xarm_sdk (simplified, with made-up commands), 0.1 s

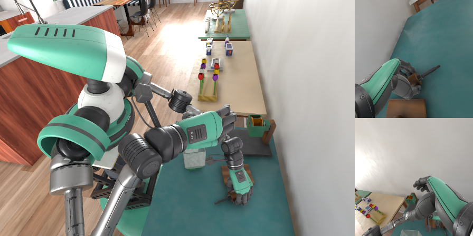R 464 -143 1204, 5 89 -46, 98 4 18, 82, tips 15 -1 124, 21 96 125, 4 95 125, -12 96 122, -27 97 106. L 585 -155 763, -7 -4 -100, -49 87 1, 32, tips 16 -24 124, 21 -71 125, 4 -71 125, -13 -65 122, -28 -67 109. Base. Camera 466 -488 1512, -17 71 -69, 98 16 -8
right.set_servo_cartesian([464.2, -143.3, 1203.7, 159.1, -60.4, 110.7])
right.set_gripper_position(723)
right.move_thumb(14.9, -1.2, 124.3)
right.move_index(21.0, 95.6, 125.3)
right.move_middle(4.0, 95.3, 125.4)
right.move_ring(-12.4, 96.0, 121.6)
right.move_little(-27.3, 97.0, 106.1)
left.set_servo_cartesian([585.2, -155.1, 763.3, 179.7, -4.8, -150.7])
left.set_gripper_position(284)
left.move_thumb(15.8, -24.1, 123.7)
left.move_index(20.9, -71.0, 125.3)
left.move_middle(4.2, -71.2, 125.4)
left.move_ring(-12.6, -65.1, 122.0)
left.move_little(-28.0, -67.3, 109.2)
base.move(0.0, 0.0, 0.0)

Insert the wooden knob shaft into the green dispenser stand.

right.set_servo_cartesian([464.2, -143.2, 1203.7, 159.1, -60.4, 110.7])
right.set_gripper_position(728)
right.move_thumb(15.0, -1.7, 124.2)
right.move_index(21.0, 95.5, 125.8)
right.move_middle(4.0, 94.7, 125.3)
right.move_ring(-12.4, 95.8, 121.7)
right.move_little(-27.2, 97.0, 106.2)
left.set_servo_cartesian([579.6, -145.6, 778.9, 179.5, -5.2, -150.2])
left.set_gripper_position(151)
left.move_thumb(19.4, -61.5, 108.0)
left.move_index(20.1, -46.7, 117.3)
left.move_middle(4.7, -56.9, 120.4)
left.move_ring(-12.6, -63.6, 122.0)
left.move_little(-27.9, -65.9, 109.2)
base.move(-0.1, -0.1, 0.0)
